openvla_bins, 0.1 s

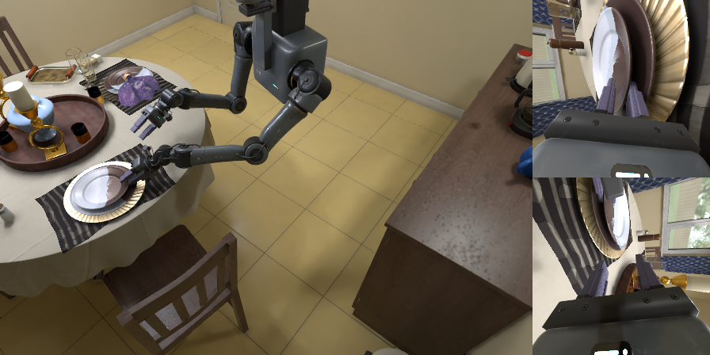R -552 -192 1512, -64 75 -14, -28 -40 -87, 50. L -577 14 1443, -83 49 26, 51 48 72, 23. Base. Camera 1897, -1 -66 -75

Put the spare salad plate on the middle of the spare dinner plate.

128 128 128 128 128 128 136 134 126 127 128 128 128 62 128 128 128
